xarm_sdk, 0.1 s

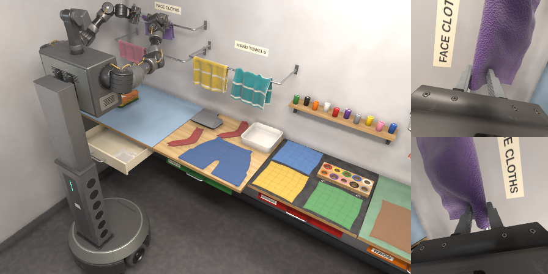R 837 65 1414, 90 22 -38, 39 -1 92, 31. L 844 264 1413, 88 -24 -40, -41 1 -91, 33. Base. Camera -884 -1323 2112, 68 42 -60, 54 -84 3
right.set_servo_cartesian([836.8, 64.9, 1414.1, 112.3, -5.8, 101.6])
right.set_gripper_position(242)
left.set_servo_cartesian([843.8, 264.2, 1413.3, -113.5, -5.2, -103.2])
left.set_gripper_position(256)
base.move(0.0, 0.0, 0.0)

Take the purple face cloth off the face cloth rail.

right.set_servo_cartesian([839.3, 64.5, 1418.8, 112.2, -5.8, 101.6])
right.set_gripper_position(221)
left.set_servo_cartesian([846.3, 263.8, 1418.9, -113.4, -5.2, -103.3])
left.set_gripper_position(234)
